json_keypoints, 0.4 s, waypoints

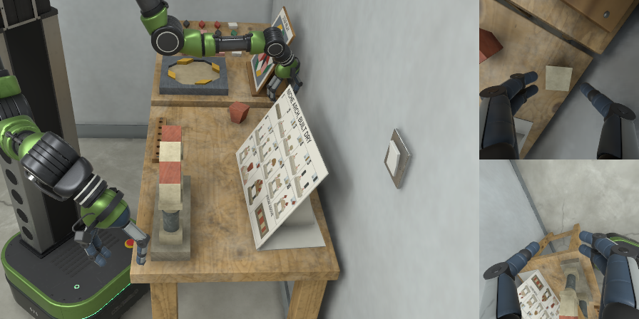R 692 -350 1017, 22 3 -97, -90 -39 -22, 61, tips 0 -39 145, 12 38 146, -12 38 146. L 479 624 847, 0 -1 -100, 47 88 -1, 64, tips 0 41 145, 12 -40 146, -12 -40 146. Base. Camera 1207 -760 1772, -43 66 -62, 81 58 7
{"right": {"points": [665.3, -353.6, 1133.9, 727.9, -334.0, 1025.7, 655.8, -365.3, 1008.2], "thumb": [0.0, -39.4, 145.0], "index": [11.5, 38.3, 146.4], "middle": [-11.5, 38.2, 146.3]}, "left": {"points": [479.7, 624.8, 967.1, 499.4, 661.3, 846.8, 459.5, 586.9, 847.3], "thumb": [0.0, 41.2, 145.2], "index": [11.5, -40.4, 146.4], "middle": [-11.5, -40.3, 146.3]}, "base": [0.0, 0.0, 0.000]}

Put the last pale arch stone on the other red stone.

{"right": {"points": [665.3, -353.6, 1134.0, 728.2, -333.8, 1025.8, 655.6, -365.2, 1008.2], "thumb": [0.0, -39.6, 145.1], "index": [11.5, 38.7, 146.4], "middle": [-11.5, 38.6, 146.3]}, "left": {"points": [480.8, 622.9, 949.1, 498.5, 656.9, 829.1, 462.3, 589.4, 829.1], "thumb": [0.0, 34.2, 145.2], "index": [11.5, -35.5, 146.4], "middle": [-11.5, -35.3, 146.3]}, "base": [0.1, -0.1, 0.000]}
